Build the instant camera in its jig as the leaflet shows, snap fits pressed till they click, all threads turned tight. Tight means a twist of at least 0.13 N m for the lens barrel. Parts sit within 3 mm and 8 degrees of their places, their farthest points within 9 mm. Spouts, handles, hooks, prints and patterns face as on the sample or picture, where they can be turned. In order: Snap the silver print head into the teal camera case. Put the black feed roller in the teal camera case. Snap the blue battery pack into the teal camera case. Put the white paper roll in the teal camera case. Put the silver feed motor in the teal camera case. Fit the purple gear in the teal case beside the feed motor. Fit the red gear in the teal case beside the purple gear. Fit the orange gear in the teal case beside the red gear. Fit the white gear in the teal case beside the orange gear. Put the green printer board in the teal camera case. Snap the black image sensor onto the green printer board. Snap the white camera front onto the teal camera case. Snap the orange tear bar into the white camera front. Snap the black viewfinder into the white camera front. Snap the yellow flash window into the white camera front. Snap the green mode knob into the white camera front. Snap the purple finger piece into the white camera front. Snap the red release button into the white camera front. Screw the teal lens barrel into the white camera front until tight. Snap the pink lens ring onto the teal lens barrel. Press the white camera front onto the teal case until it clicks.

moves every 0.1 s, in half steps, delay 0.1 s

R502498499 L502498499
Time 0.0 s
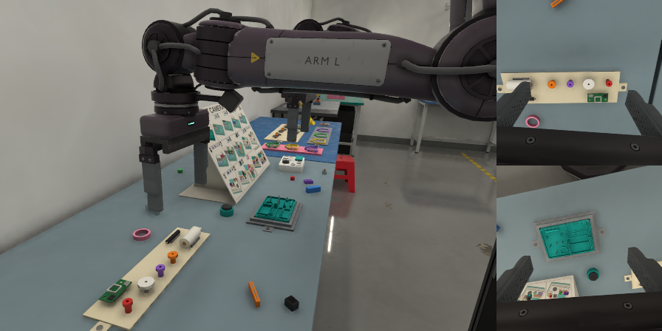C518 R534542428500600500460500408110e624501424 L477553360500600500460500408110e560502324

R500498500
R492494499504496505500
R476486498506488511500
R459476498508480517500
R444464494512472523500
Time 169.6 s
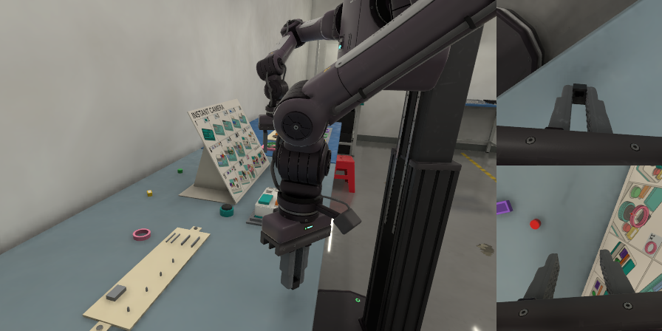C518 R528576515500600500400500494046e549471576 L524589356500600500417500445014e571473322

L497460559500518500500
L496470571500522500500
L498480583499526498500e432510510
L497486596500530500500e411510522
L495490603500532500500
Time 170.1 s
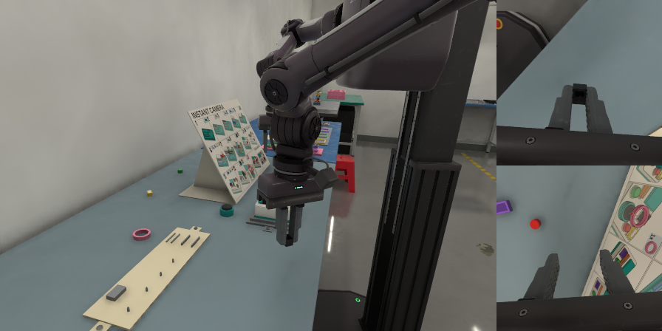C518 R527576515500600500400500494046e549471576 L523580375500600500407500464014e563474323

L498494608500532500500
L499494610500532500500
L497494613500534500500e384518575
L497496611500534500500e389516588
L495494611502532499500e404516596
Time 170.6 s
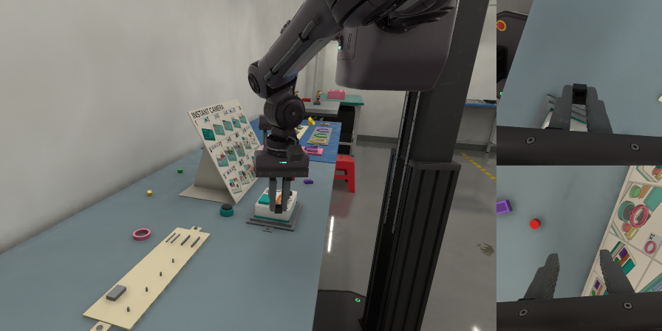C518 R527576515500600500400500494046e549471576 L521579406500600500400500495014e533478337

L495494611502532499500e416514603
L497496611500534500500
L498496606501530502500
L499496602501526502500e452502604
L498506583500518500500e462486595
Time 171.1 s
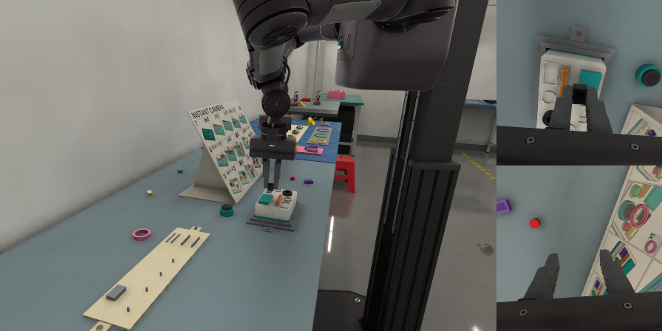C518 R527576515500600500400500494046e549471576 L519578436500600500403500524014e511482365

L497516559500508500500
L500520531
L501518510
L502510499
L501502498
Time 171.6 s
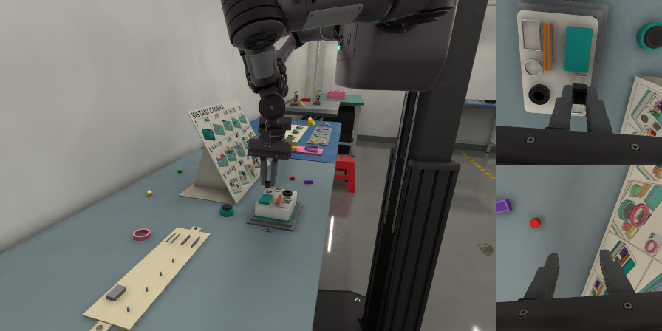C518 R527576515500600500400500494046e549471576 L519582447500600500405500530014e506483382

hold
hold
hold
hold
L503498495
hold
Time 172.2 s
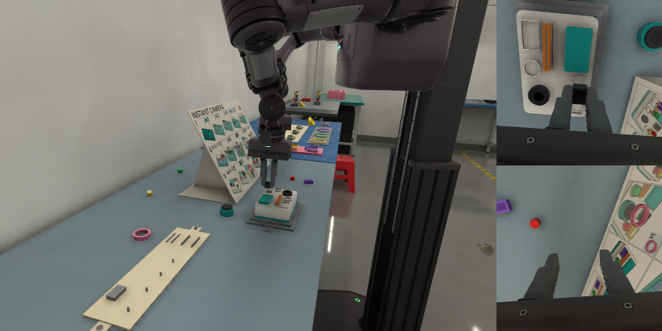C518 R527576515500600500400500494046e549471576 L519582447500600500405500530014e506483382

L501500496
hold
hold
L501506498
L501512496
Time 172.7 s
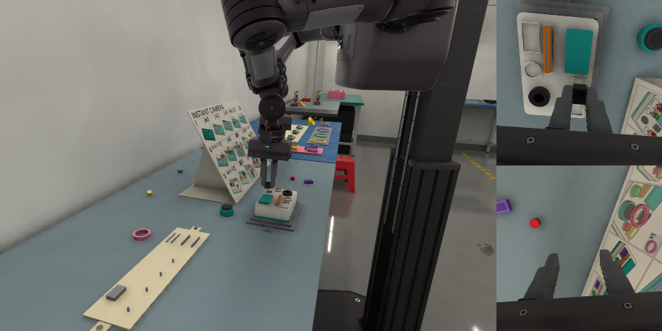C518 R527576515500600500400500494046e549471576 L519582447500600500405500530014e506483381

L501512498
L502510499
L504510501
L504508501
L502506501
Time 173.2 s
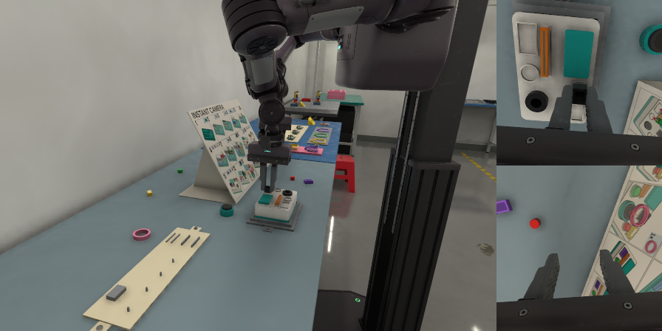C518 R527576515500600500400500494046e549471576 L519586447500600500405500530014e506485382

L502506501
L502506499
L502506499
hold
hold
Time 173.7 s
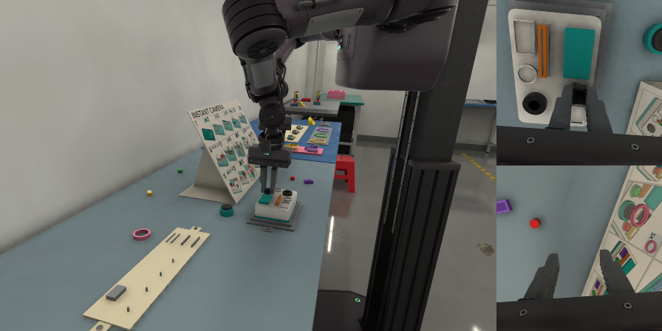C518 R527576515500600500400500494046e549471576 L519587447500600500405500530014e506486383

L501508498
L501514498
L501522498
L501526498
L501526498
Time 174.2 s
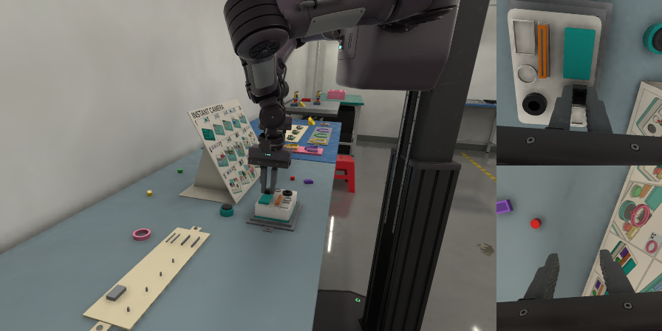C518 R528576515500600500400500494046e549471576 L519588447500600500405500530014e506487383

hold
hold
L501516498
L501506498
L501500498
L501494498
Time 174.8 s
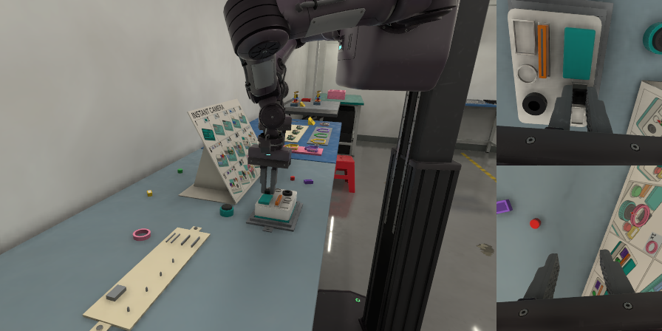C518 R527577515500600500400500494046e549472576 L519588447500600500405500530014e506487382

hold
hold
hold
L502496499
hold
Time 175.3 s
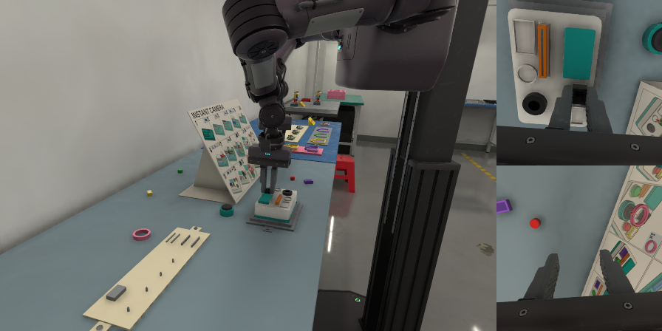C518 R527576515500600500400500494046e549471576 L519587447500600500405500530014e506486382

L502500499
L501504498500500500510
L501502498500500500507
hold
hold
L501498498
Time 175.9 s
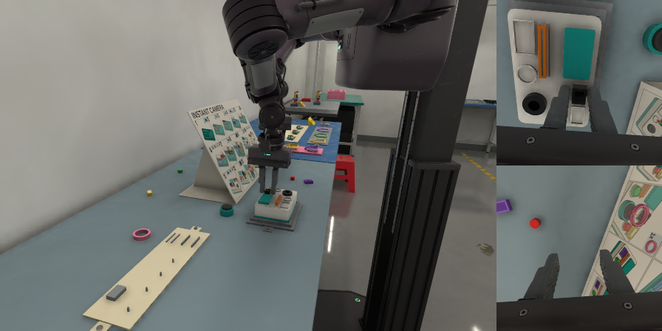C518 R527576515500600500400500494046e549471576 L519588447500600500405500530021e506487382

L501486498
L501474498e496480501
L490464494501496502500
L472460489501492502508
L451470480500484500500
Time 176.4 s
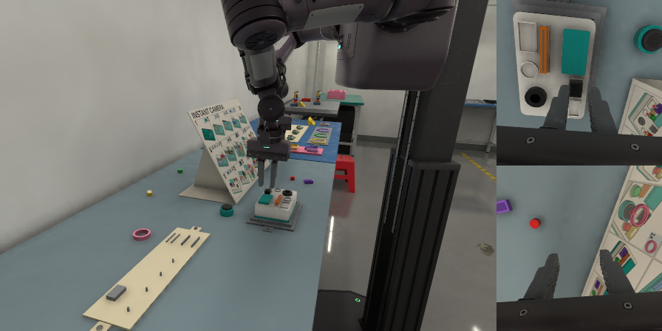C518 R527576515500600500400500494046e549471576 L516580446499600500404499527021e506481380

R501498498 L429486476500476500500
L417498471500468500500
L413502470500464500500
L413504470500464500500
L413506470500464500500e501496496
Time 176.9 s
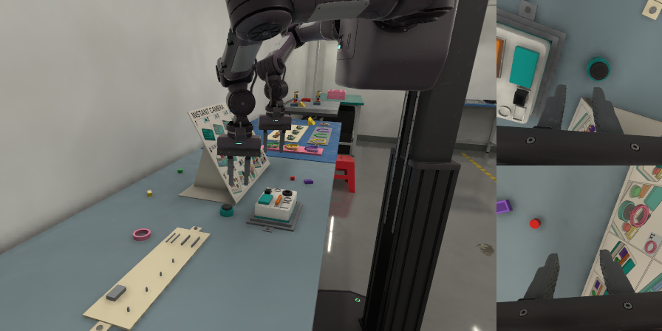C518 R527576515500600500400500494046e549471576 L496579440500600499400500501029e507480374

L413504470500464500500
L411504470500464500500
L412504472501464502500
L412504472501464502500
L413502476501464502500
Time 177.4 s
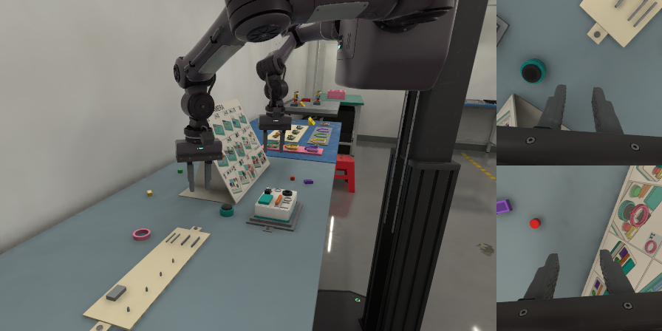C518 R527576515500600500400500494046e549471576 L471581432500600500406500467029e507480375

L415498486500464500500
L423492500500470500500
L435490513501476502500
L450496522501486502500
L463506523501492502500
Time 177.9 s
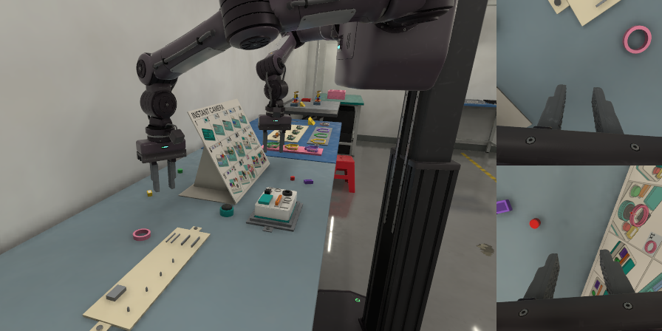C518 R527576515500600500400500494046e549471576 L449580432500600500419500442029e504482389

L479512514
L495514503
L501508498
hold
hold
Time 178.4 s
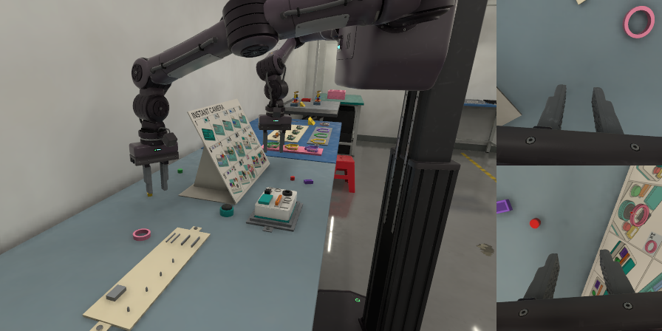C518 R527576515500600500400500494046e549471576 L445583435500600500420500440029e505485401

L504498499
hold
B500500499
B504503490
B512507473
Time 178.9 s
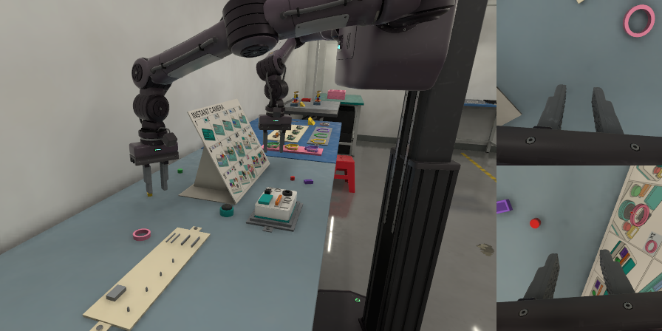C518 R528576515500600500400500494046e549471576 L444583435500600500420500440029e505485401

B520511455
B525513444
B526514441
B525513444
B520511454
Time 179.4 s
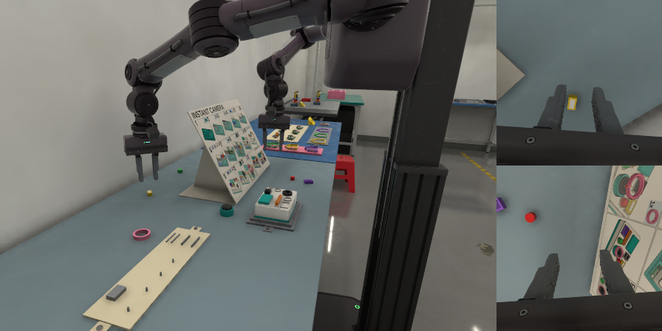C518 R528577522500600500401500515046e562471578 L430583461500600500409500458029e482485416

B513508469
B505503487
hold
hold
hold
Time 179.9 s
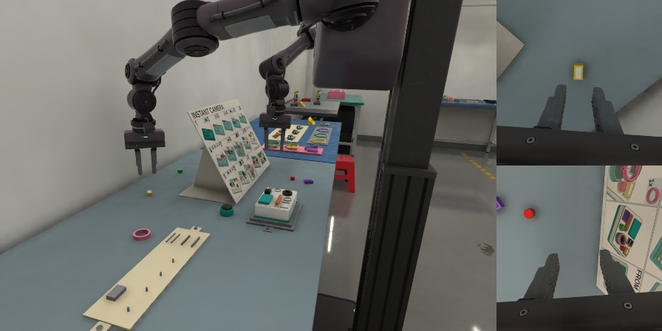C518 R529576524500600500402500520046e566471578 L428583469500600500407500463029e477485420

hold
hold
hold
hold
hold
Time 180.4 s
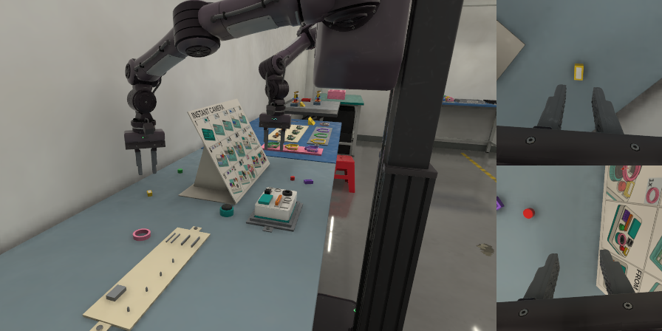C518 R529576524500600500402500520046e566471578 L428583469500600500407500463029e477485420

R502504499 L503502498
R501516497e496518500 L502516496e503520510
R501528497e497532499 L504530495e501534506
R501532497e497536499 L502532496e503538505
R501522497e497524499 L502520496e502528508
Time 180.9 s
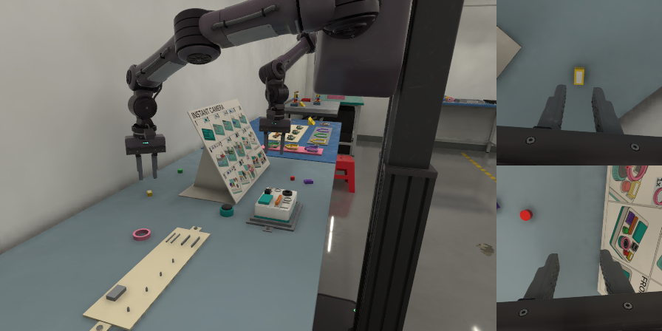C518 R529582524500600500402500520046e566477578 L428589469500600500407500463029e477491420

R502508499
L505498497
hold
hold
L502500496
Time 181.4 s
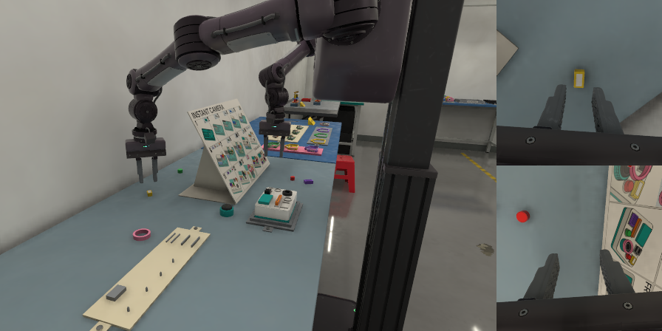C518 R529583524500600500402500520046e566478578 L428590469500600500407500463029e477492420

L502504496
L504514495500498500500
L505526492500496500500
L506534494500494500500
L503534494500494500500
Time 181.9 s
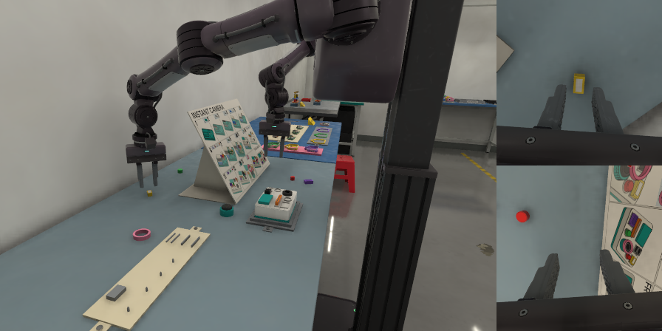C518 R529583524500600500402500520046e566478578 L428594468500600500408500461029e478494422

L504526495
L504514495
L504506495501500502500
hold
hold
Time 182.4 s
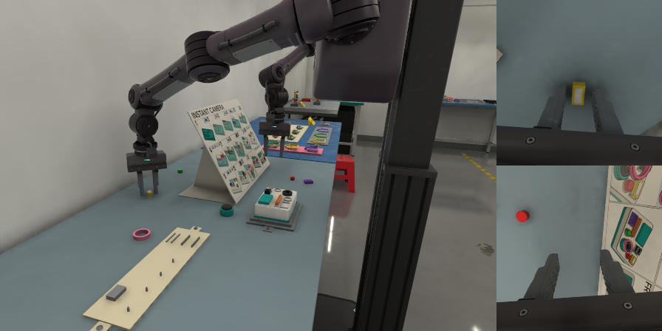C518 R529583524500600500402500520046e566478578 L428600468500600500409500459029e481499426

L504496495500500500470
hold
hold
hold
hold
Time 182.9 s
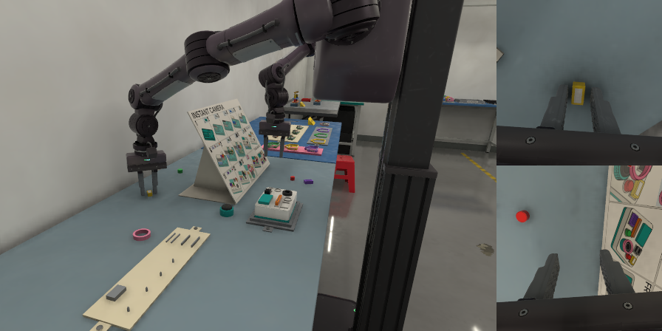C518 R529583525500600500402500520046e566478578 L428600468500600500409500459018e481499426

hold
R501496497500500500489 L505492497
R494484497 L504482495
R485468497 L503466494
R474448499 L504444491500506500500
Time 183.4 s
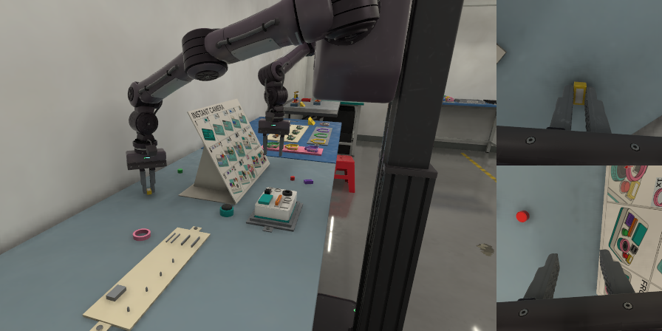C518 R528581524500600500402500520046e566478578 L428597468500600500409500459012e480498424

R464430498 L503430482500510500500
R457414498 L500432472502514499500
R453404500 L498446462502518499500
R451402499e474442487 L497466451499518498500
R451402499e473422481 L501484446499518498500
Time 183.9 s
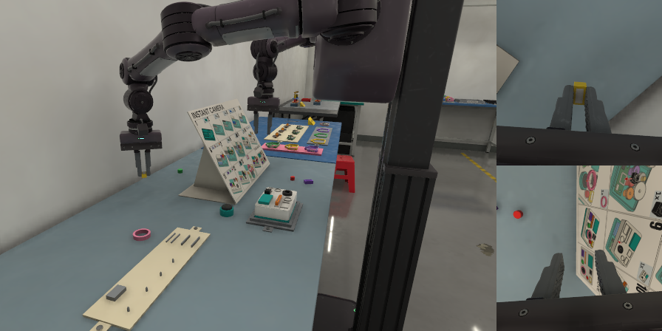C518 R516559525500600500402500520035e564470577 L427582462500600501404500471012e473488410

R449402500e477414476 L516494444500518500500e492486442
R451404499e480412470 L535498445500520500500e496486430
R453412500e482420466 L558498445500524500500e501490423
R453422500e481432465 L577498450500526500500e506492420
R446434499e473450465 L594500454500530500500e511494424
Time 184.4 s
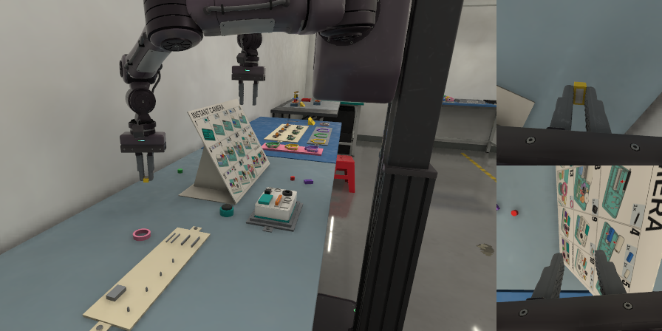C518 R502534525500600500402500520035e559448571 L436580447500600500400500491012e472484391

R438446502e463458464 L601500459500532500500e511496431
R429458502e456456454 L603500462499532498500e516496440
R420466503e447464450 L604500464499532498500e516498449
R409472503e436480450 L604500464499530498500e518500452
R404480503e428490445 L601500466501524497500e517502458
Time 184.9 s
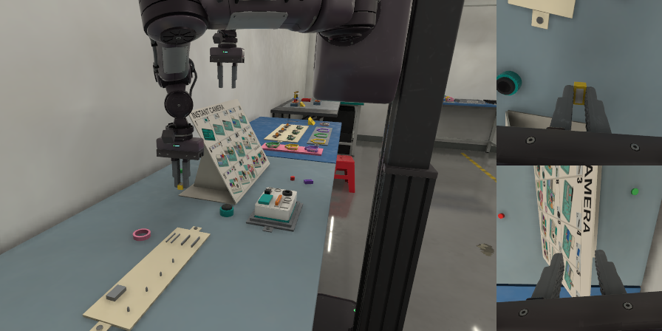C518 R482521526500600500402500520035e550435559 L463580436499600500402499521012e476482371

R404490503 L595500472502514499500e516504468
R411496503 L588498483500506500500
R425504502 L583496495
R439516503 L581496508
R449530504501504502500 L580494522
